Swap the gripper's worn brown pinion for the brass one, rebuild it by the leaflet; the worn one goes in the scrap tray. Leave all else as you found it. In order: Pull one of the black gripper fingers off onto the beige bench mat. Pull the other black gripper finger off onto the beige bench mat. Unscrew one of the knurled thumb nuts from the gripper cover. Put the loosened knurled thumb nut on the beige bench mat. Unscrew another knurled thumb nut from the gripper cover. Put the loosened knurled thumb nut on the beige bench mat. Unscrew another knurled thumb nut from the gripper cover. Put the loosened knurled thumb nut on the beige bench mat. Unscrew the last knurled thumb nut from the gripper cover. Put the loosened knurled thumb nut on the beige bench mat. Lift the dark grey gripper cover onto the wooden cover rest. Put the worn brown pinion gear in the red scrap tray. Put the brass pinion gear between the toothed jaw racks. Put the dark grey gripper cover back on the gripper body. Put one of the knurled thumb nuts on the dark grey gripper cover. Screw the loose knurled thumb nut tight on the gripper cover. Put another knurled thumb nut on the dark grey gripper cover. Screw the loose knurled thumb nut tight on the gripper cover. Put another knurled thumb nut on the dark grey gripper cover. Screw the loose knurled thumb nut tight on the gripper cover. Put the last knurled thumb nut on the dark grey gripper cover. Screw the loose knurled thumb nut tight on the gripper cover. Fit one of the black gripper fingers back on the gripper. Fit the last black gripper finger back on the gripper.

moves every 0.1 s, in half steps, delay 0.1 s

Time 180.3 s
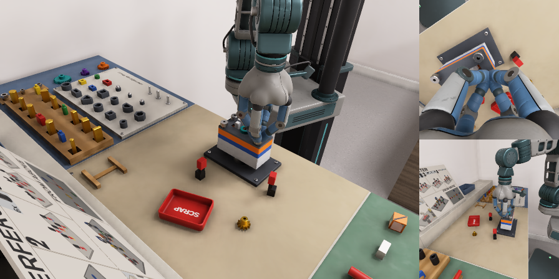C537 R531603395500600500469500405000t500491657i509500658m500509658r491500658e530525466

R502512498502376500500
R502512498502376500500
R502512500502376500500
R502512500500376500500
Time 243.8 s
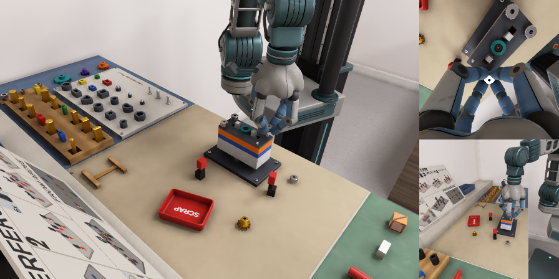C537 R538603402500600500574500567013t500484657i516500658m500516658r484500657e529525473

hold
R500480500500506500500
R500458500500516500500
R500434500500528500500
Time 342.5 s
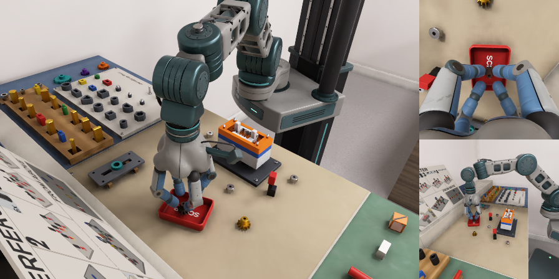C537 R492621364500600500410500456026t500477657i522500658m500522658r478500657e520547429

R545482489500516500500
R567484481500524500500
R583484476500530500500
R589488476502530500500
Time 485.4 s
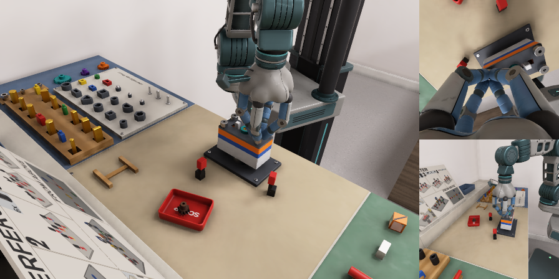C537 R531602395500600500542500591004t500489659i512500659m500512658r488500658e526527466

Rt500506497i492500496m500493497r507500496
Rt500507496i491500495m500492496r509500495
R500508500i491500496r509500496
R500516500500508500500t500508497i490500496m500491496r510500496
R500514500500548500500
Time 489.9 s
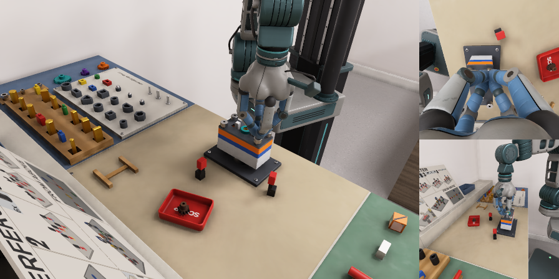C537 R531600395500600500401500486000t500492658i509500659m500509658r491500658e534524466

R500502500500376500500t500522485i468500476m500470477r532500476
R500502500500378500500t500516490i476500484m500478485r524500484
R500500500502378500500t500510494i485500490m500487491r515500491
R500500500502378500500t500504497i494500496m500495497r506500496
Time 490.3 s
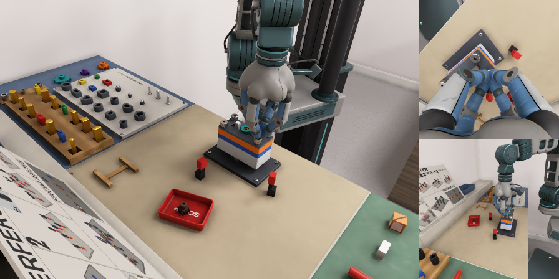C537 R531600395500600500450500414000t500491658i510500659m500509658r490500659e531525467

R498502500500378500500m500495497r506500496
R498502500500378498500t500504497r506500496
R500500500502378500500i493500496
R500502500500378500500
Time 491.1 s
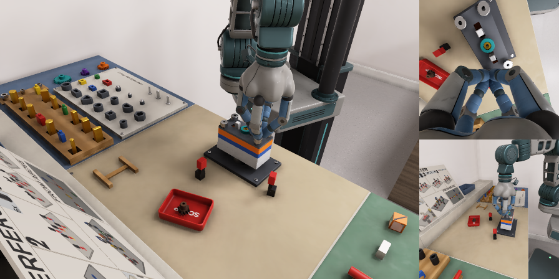C537 R531601395500600500595500470002t500490658i511500658m500511658r489500658e527526466

R500500502500378500500t500504498i494500497
R500500500500378500500
R500500500500378500500
R500504500500386500500
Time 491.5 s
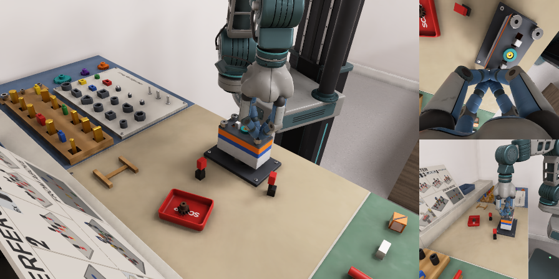C537 R531601395500600500583500556002t500490658i511500658m500511658r489500658e526527466

R500512500500428500500
R500518500500480500500r505500497
R500514500500544500500
R500506502500596500500t500508496i487500493m500488494r512500493
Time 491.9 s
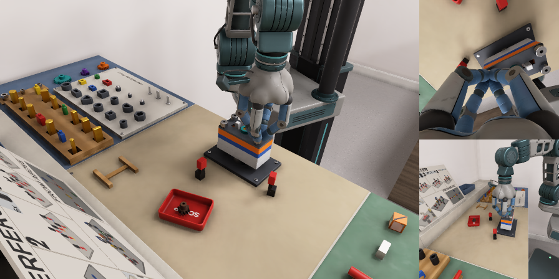C537 R531603395500600500543500590002t500490658i511500658m500511658r489500658e526528466

R500508500500620500500t500519488i472500481m500473482r528500481
R500506500500624500500t500529479i458500465m500460467r541500466
R500506500500624500500t500531477i456500461m500457462r544500462
R500506500500624500500t500531478i456500462m500458463
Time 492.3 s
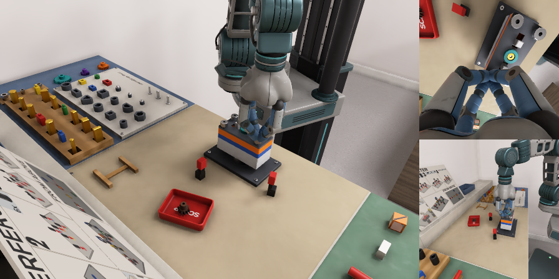C537 R531603395500600500594500535000t500491657i510500657m500509657r490500657e526527466

R500506500500626500500t500532478m500457463e502502498
R500506500500626500500i456500462r543500463
R500508500500624500500
R500508500500624500500t500532477
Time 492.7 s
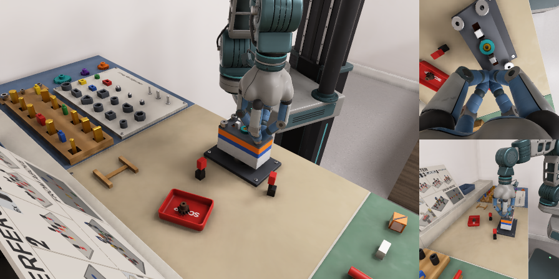C537 R531603395500600500586500448000t500492657i509500658m500509657r491500657e527527466

R500508500500624500500t500533477i455500461m500456462r544500462
R500508498500626500500
R500508498500626498500
R500508498500624498500
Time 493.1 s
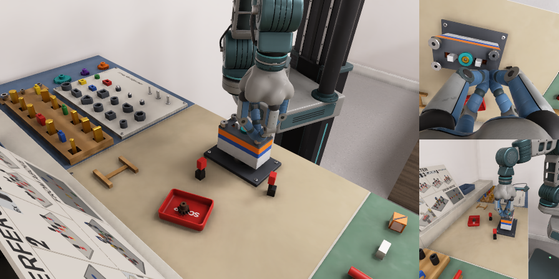C537 R531603395499600500513500401000t500492658i509500658m500509658r491500658e529526466

R500508498500624500500t500533476
R500508498500624500500
R500508500500626500500
R500508500500626500500
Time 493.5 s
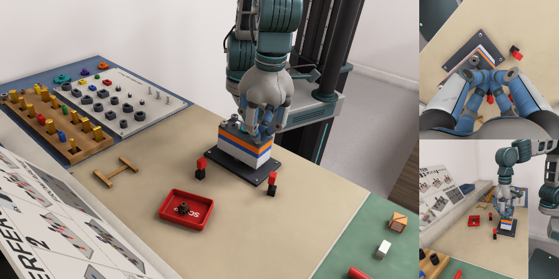C537 R531603395500600500431500428000t500492658i509500658m500509658r491500658e531525466

R500508500500624502500
R500508500500624502500e508498497
R500508500500626500500
R500508500500626500500
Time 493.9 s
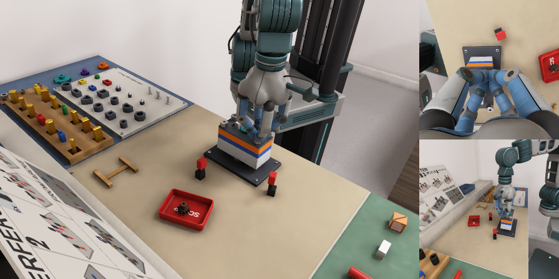C537 R531603395500600500400500509000t500492658i509500658m500509658r491500658e534525466

R500508500500624502500
R500508500500624502500
R500508500500624500500
R500508500500616500500i455500460
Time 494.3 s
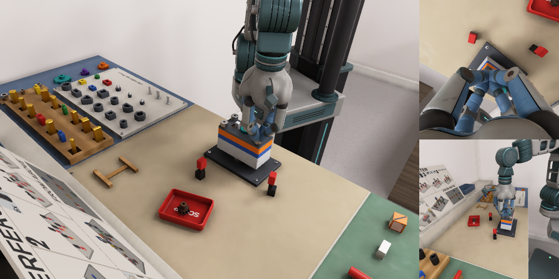C537 R531603395500600500436500577000t500492658i509500658m500509658r491500658e537524466

R500508500500576500500
hold
hold
R500508500502502500500
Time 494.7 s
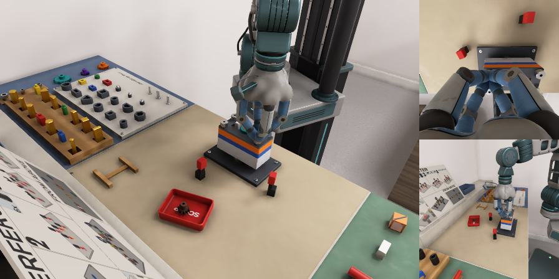C537 R531603395500600499497501600000t500492658i509500658m500509658r491500658e539524466

hold
hold
R500494500500452500500
R500480500500402500500
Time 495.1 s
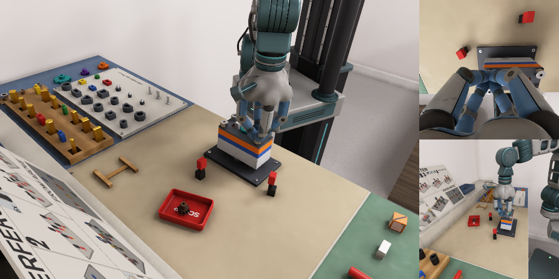C537 R531603395500600500497500600000t500492658i509500658m500509658r491500658e539524465

R500480500500380500500
R500490502500378500500r545500461
R500500500500378500500
R500500500500378500500
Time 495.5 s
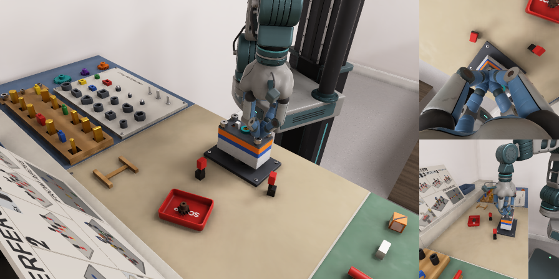C537 R531600395500600500427500568000t500492658i509500658m500508658r491500658e536524466

R500502500502378500500t500532476
R498502500502378500500r545500460
R498502500500378498500t500530478i457500463m500459465r542500464
R500500500500376498500t500524483i464500472m500466473r535500472
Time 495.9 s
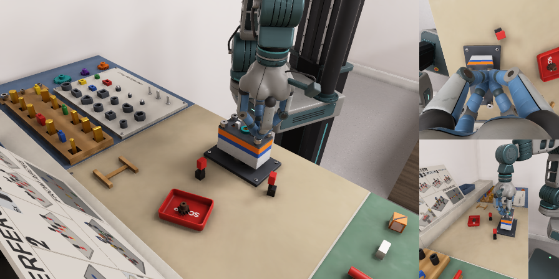C537 R531600395499600500400499497000t500492658i509500658m500508658r491500658e533525466

R500500500500376500500t500519488i472500480m500474481r527500481
R500502500500378500500t500513493i480500488m500482489r519500488
R500500500500378500500t500506496i490500494m500492495r510500494
R500500500502378500500t500504498i494500497m500496497r505500497
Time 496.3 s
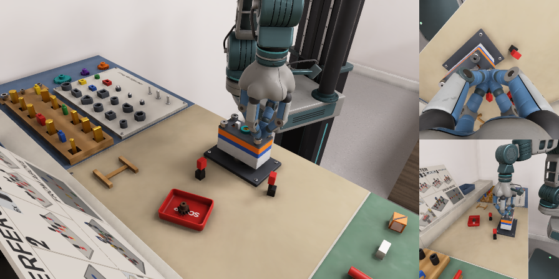C537 R531601395500600500450500414000t500491658i510500659m500509658r490500658e531525467

R500502500502378500500t500504497i494500496
R500502500500378500500
R500502502500378500500
R500500500500378500500t500504498
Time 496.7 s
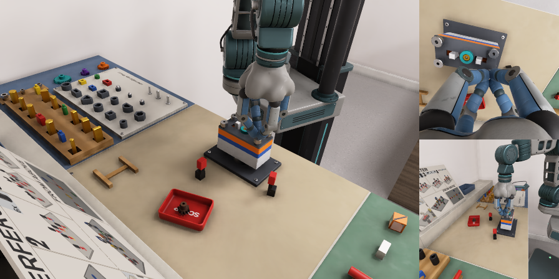C537 R531601395500600500536500407002t500490658i511500659m500511658r489500659e529526466

R500500500502378500500
R500500500502378500500
R500502500500378500500m500495497r506500497
R500502500500378500500i494500497
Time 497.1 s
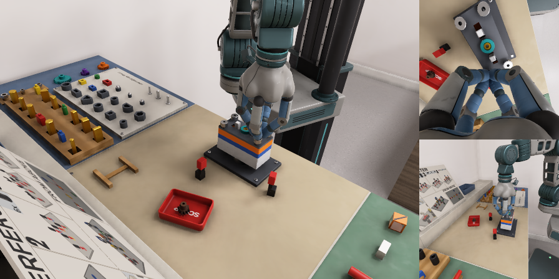C537 R531601395500600501595501470002t500490658i511500658m500511658r489500659e527527466

R500500502500378500500
R500500500500378498500r505500497
R500500500500378498500
R500502500500386500500
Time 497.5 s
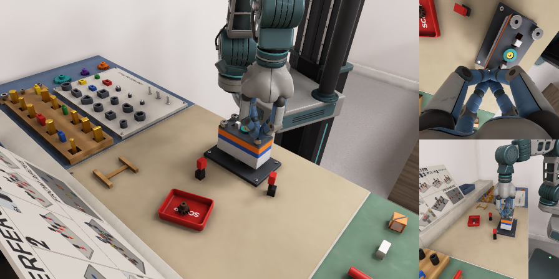C537 R531601395500600500589500546002t500490658i511500658m500511658r489500658e526527466

R500512500500428500500
R500520500500480500500t500503498r505500497
R500514500500544500500
R500506502498596500500t500509495i486500492m500487493r513500492
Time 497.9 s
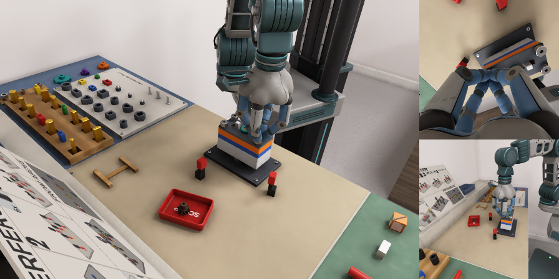C537 R531603395500600500544500590002t500490658i511500658m500511657r488500658e526528466

R500506500500620500500t500521487i470500479m500471480r530500479
R500506500500624500500t500530478i457500463m500458464r543500464
R500506500500624500500t500531477i456500461m500458463r543500462
R500506500500624500500t500497501i498500501m500503501r502500501e500502498
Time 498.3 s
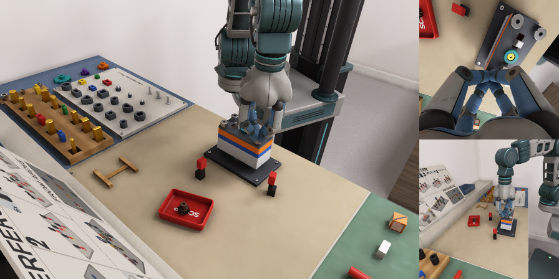C537 R531603395500600500594500535000t500491657i509500657m500509657r491500657e526527466

R500506500502626500500t500505496i490500493m500490494r509500494
R500506500502626500500t500517488i473500480m500474481r526500480
R502508500500624500500t500528479i460500464m500460465r540500464
R502506500500624500500t500528480i459500464m500460465r540500465
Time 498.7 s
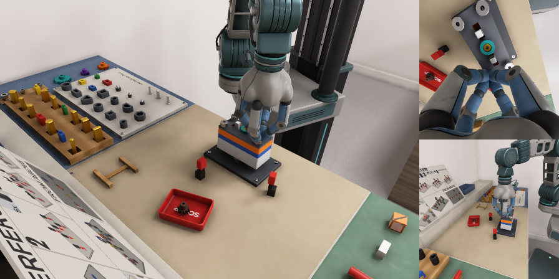C537 R531603395500600500585500448000t500491656i510500657m500510656r490500657e527527466

R500506500500624500500
R500506500500624500500m500460466
R500506500500626500500r540500465
R500504500500626500500
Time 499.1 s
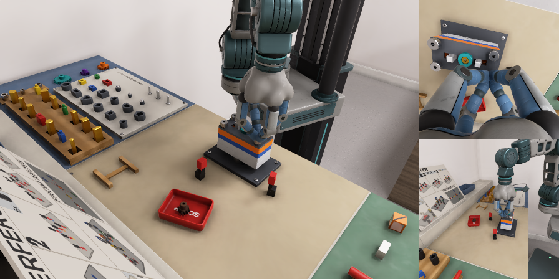C537 R531603395500600500513500401000t500491656i509500656m500509656r491500656e528526466

R500506500500624500500
R500506500500624500500m500460465
R500506500500624500500
R500504500500624500500
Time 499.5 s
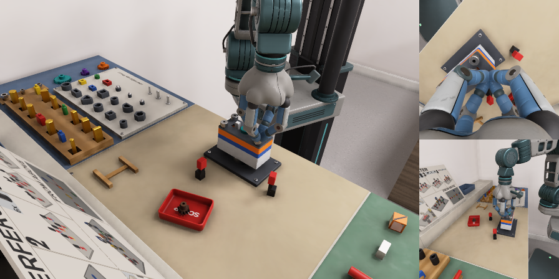C537 R531603395500600500431500428000t500491656i509500656m500509656r491500656e531525466

R500504500500626500500
R500506500500626500500e508498497
R500506500500624500500
R500506500500624500500
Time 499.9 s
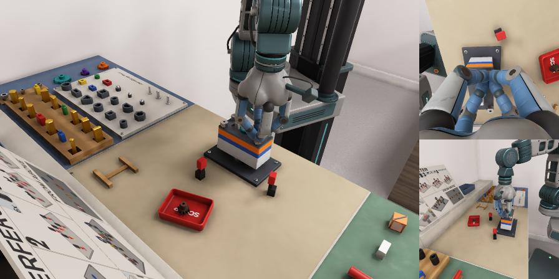C537 R531603395500600500400500509000t500491656i509500656m500509656r491500656e533525466

R500506500500626500500
R500504500500626500500
R500506500502624500500
R500506500502616500500
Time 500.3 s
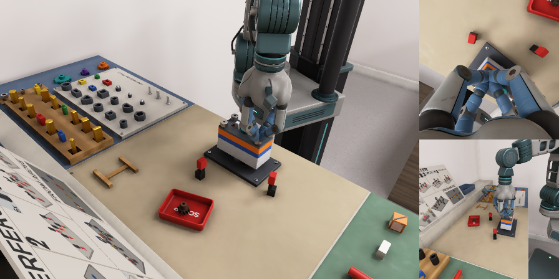C537 R531603395500600499445501584000t500491656i509500656m500509656r491500656e536524466

R500506500500574502500
R500504500500530502500
hold
hold
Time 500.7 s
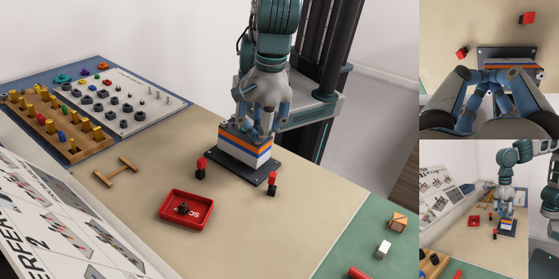C537 R531604395499600500497500600000t500491656i509500656m500509656r491500656e539524465

R500490500500452500500
R500480500500402500500
R500478500500380498500
R500490502502378500500
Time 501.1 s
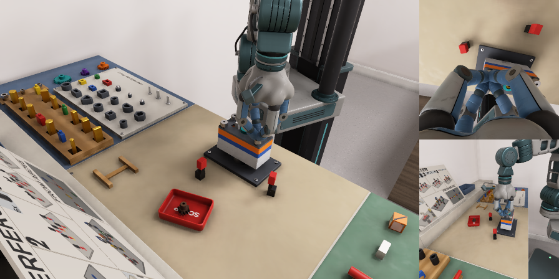C537 R531603395499600500474500597000t500491655i509500656m500509656r491500656e538524466

R500500500502376500500
R500502500500376498500
R498502500500378498500
R498500500500378500500
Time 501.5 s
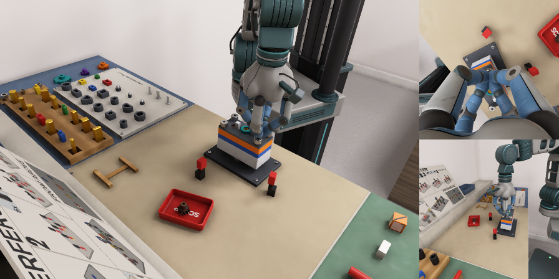C537 R531601395500600500404500529000t500491655i509500656m500509656r491500656e534525466

R500500500500378500500t500525482i462500468m500463469r537500469
R500500500500378500500t500520487i469500476m500470477r530500477
R500502500502378500500t500514492i477500484m500478485r523500485
R500502500502378500500t500508495i485500491m500486491r514500491
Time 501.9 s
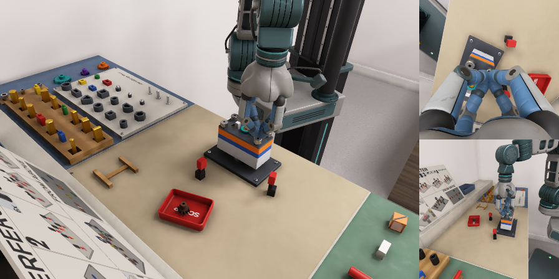C537 R531601395499600500417499444000t500491656i509500656m500509656r491500656e532525466

R500502500500378498500t500502499i494500497m500495497r505500497
R498500500500378498500t500499500i498500499m500499499r501500499
R500500500500378500500
R502500500500378500500i497500498
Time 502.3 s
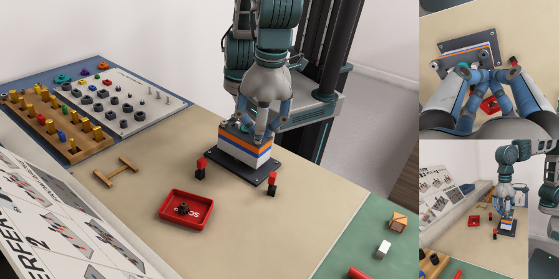C537 R531601395500600500492500400003t500489656i511500657m500511657r489500657e529526466

R500502502502378500500
R500502500500378500500
R500500500500378500500
R500500502500378500500
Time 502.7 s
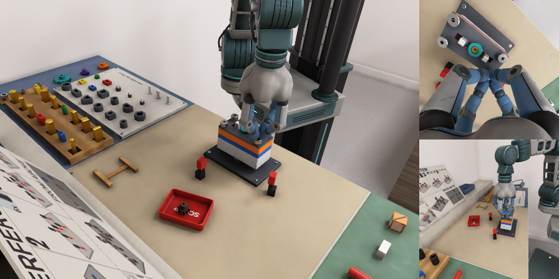C537 R531601395500600500573500432004t500488657i512500657m500512657r488500657e528526466

R500500500500378500500
R500502500500378500500t500502499
R500502500500378500500
R500500500500378500500
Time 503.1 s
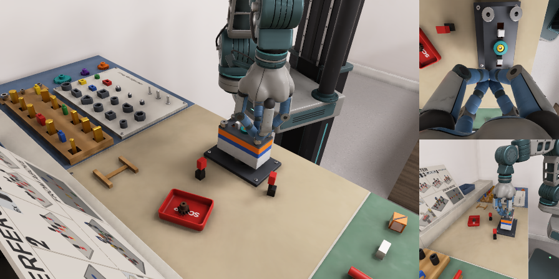C537 R531601395500600500599500514004t500488657i512500657m500512657r488500657e526527466

R500500500500378500500
R500502502500386500500
R500510500500426500500
R500518500500480500500
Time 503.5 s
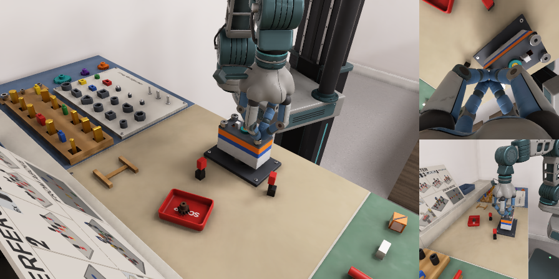C537 R531602395500600500553500585004t500489656i512500657m500512657r488500657e526528466

R498516500500546500500
R498506500498596500500
R500506500500620500500t500513493i481500488m500481488r519500488
R500506500500624500500t500523485i466500474m500466475r534500474
